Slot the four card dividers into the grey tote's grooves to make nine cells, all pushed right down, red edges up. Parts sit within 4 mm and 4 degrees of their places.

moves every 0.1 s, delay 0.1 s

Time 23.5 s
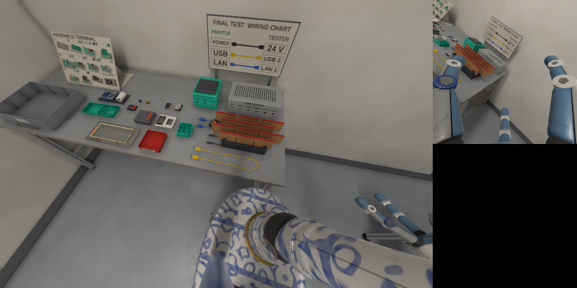C558 R605590272476507597597499524142t500418647i571541647m429541647e563529229 E517558

hold
R500497500
R500492500e500492500
R500484500e501483499
R500477500e500477500
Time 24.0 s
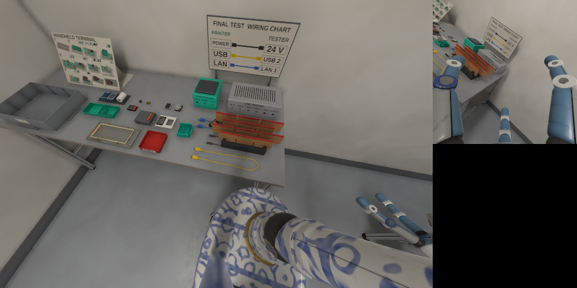C558 R605589272476507597597499524142t500418647i571541647m429541647e563530229 E517558

R500472500e498476504
R500473501e498477503
R500477501e499478501
R500480500e501480499
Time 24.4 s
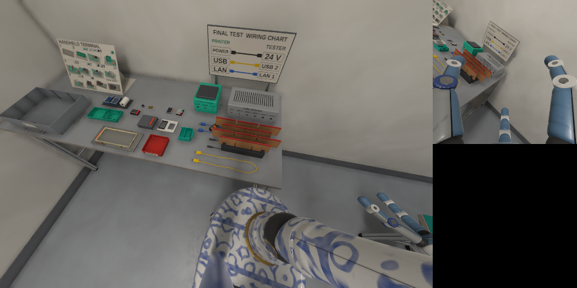C558 R605588272476507597597499524142t500418647i571541647m429541647e562529230 E517558

R500480500e500479499
R500479500e500479499
R500481500e501479498
R500487500e503482495
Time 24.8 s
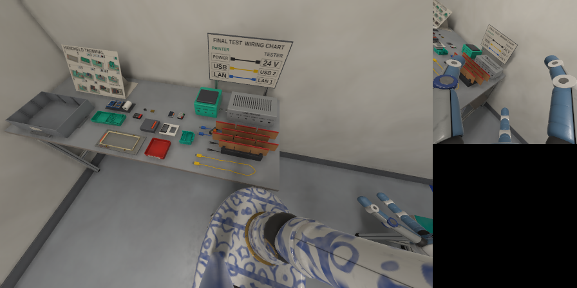C558 R605588272476507597597499524142t500418647i571541647m429541647e562530230 E517558

R500494500
hold
hold
hold
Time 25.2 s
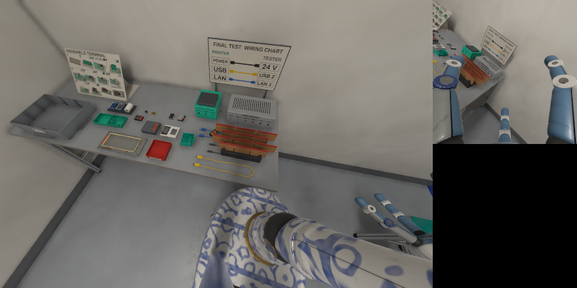C558 R605589272476507597597499524142t500418647i571541647m429541647e563529229 E517558

hold
E503498
E521489
E550476
E576463
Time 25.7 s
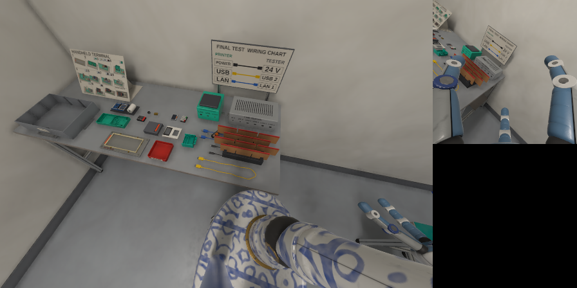C557 R606590268480507598598499520142t500418647i571541647m429541647e563530226 E520557

E584459
E568466
hold
hold
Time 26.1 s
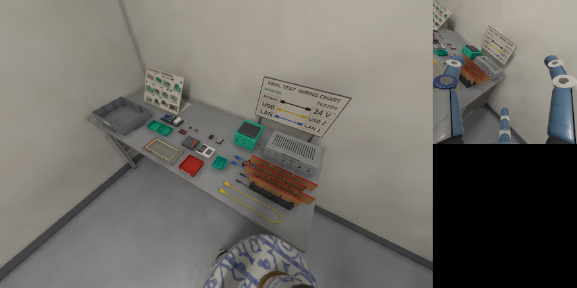C548 R612593228513507599599499487142t500418647i571541647m429541647e557533203 E539548

hold
hold
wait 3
R499500501500499500500
R497503504499496501500
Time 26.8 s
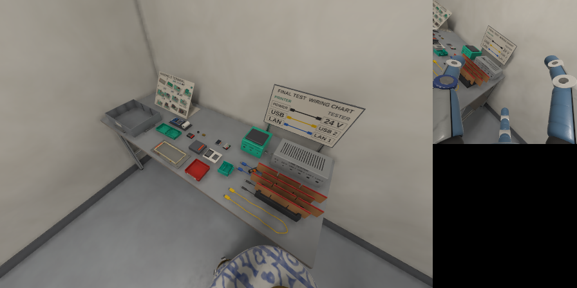C547 R612593226515507599599499485142t500418647i571541647m429541647e556533202 E540547

R492507509498490502500
R486512514496483504500e506503491
R480517518493476504500e508505488
R474521518490469504500e510507486
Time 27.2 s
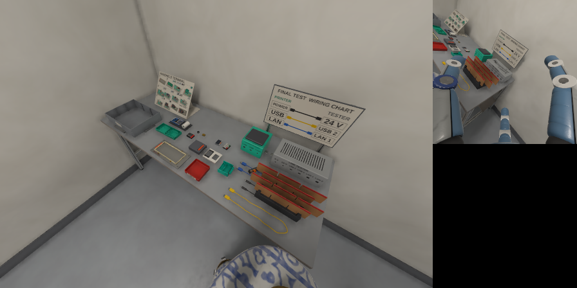C547 R605598231491512599600504509142t500418647i571541647m429541647e559535198 E540547

R470524514487463502500e514509485
R469527507484458499500e517510484
R473530498482455495500e520512483
R483531489480454489500e521514483
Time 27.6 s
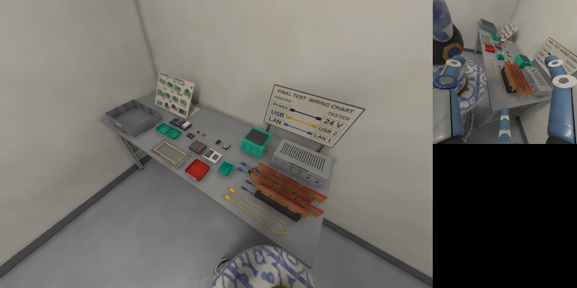C547 R591610234439532572578510562142t500418647i571541647m429541647e566539191 E540547

R498532483479453483500e523515485
R516531482480454476500e525516486
R537528485482456469500e526518488
R555521494486459463500e526519488
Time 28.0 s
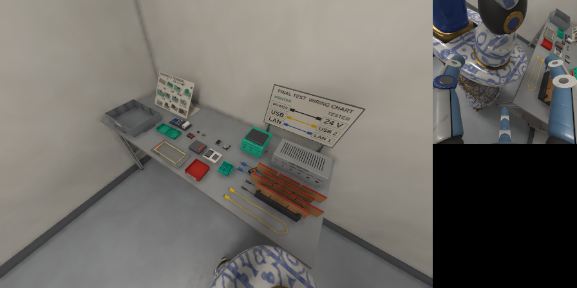C547 R593623226424563518535515593142t500418647i571541647m429541647e573545186 E540547

R569511506492462459500e527521490
R577502520499463458500e528523490
R579493531505463460500e530527491
R575486539510464465500e531530492
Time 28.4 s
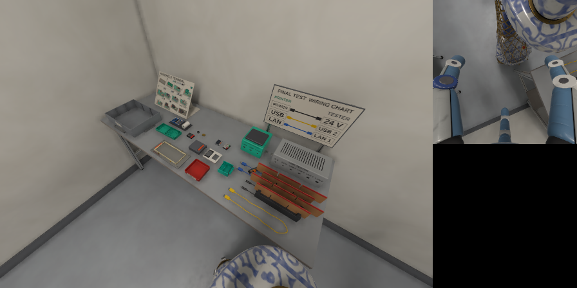C547 R629627231480596482482515597142t500418647i571541647m429541647e589557180 E540547

R567483543511464469500e531533494
R559482543510465473500e530534496
R548482539508469477500e526533498
R538485532507475481500e521529499
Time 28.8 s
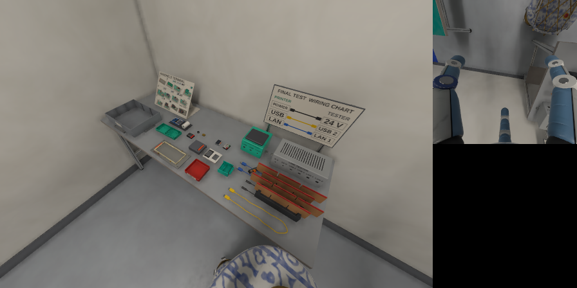C547 R653621247520598496446514583142t500418647i571541647m429541647e600568179 E540547

R527488524505481485500e516524499
R518492516503487489500e511517500
R509496509501493494500e506509500
R503499503
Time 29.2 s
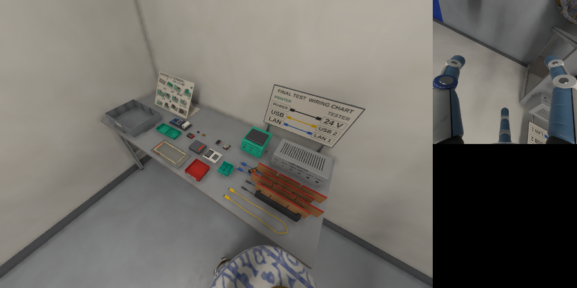C547 R664616257537592509430522568142t500418647i571541647m429541647e608578180 E540547

hold
hold
hold
hold
B500503500
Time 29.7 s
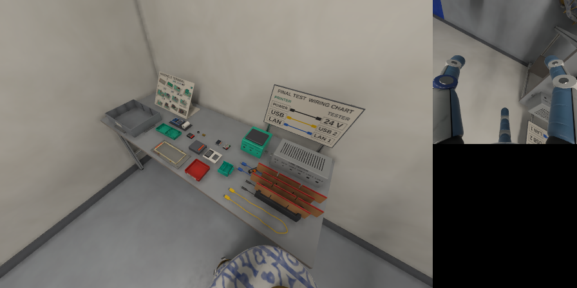C547 R665616257538592509430522568142t500418647i571541647m429541647e608578179 E540547

B501508501
B501513501
B502518501
B502523501
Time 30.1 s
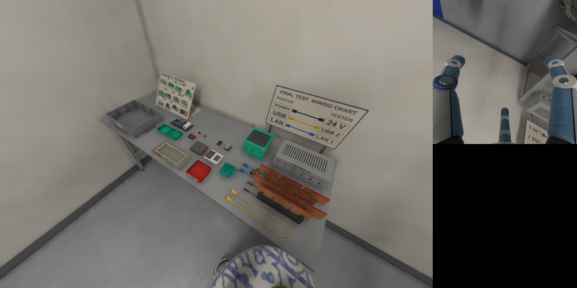C547 R665616257538592509430522568142t500418647i571541647m429541647e608578179 E540547

B503528502
B503532502
B503536503
B504541503
